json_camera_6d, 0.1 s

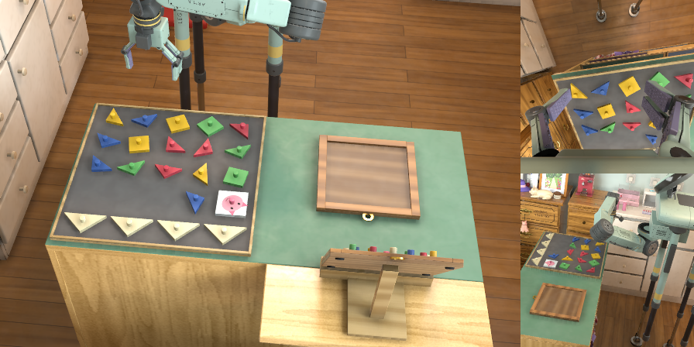R -266 -258 1741, -2 66 75, 97 19 -14, 111. Base. Camera 2022, 3 -66 -75
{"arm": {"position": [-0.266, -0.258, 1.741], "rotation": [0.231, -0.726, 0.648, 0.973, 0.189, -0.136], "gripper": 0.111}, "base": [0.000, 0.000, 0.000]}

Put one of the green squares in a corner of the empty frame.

{"arm": {"position": [-0.233, -0.231, 1.740], "rotation": [0.262, -0.720, 0.643, 0.965, 0.215, -0.153], "gripper": 0.074}, "base": [0.000, 0.000, 0.000]}
